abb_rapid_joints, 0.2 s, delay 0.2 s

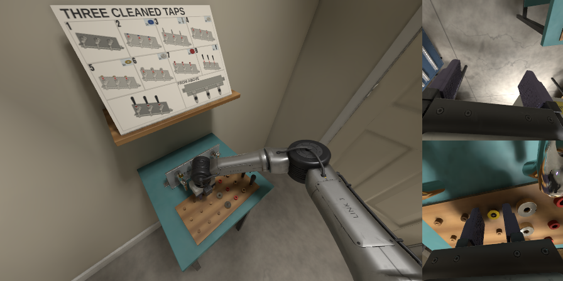R joints 86 26 -104 95 -96 74 -127, 522 -86 831, 0 0 -100, 31 -95 0, 32. L joints -7 122 28 121 127 -89 40, 356 353 1175, 0 0 -100, 0 -100 0, 94. Torso joints 352. Base. Head -19 44. Camera 238 -26 1426, 68 -23 -69, -32 -95 0
T_ROB_R: MoveAbsJ [85.5,26.0,-104.1,95.3,-95.8,74.1,-127.5], vmax, fine, tool0;
T_ROB_R: g_MoveTo 32.0;
T_ROB_L: MoveAbsJ [-6.6,121.9,27.7,120.9,126.8,-88.9,40.4], vmax, fine, tool0;
T_ROB_L: g_MoveTo 94.0;
Set_torso [352.0];
Set_base [0.0,0.0,0.0];
Set_head [-18.8,43.9];

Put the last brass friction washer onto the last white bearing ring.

T_ROB_R: MoveAbsJ [85.3,26.0,-104.2,95.1,-96.0,73.9,-127.6], vmax, fine, tool0;
Set_base [0.0,0.1,0.0];
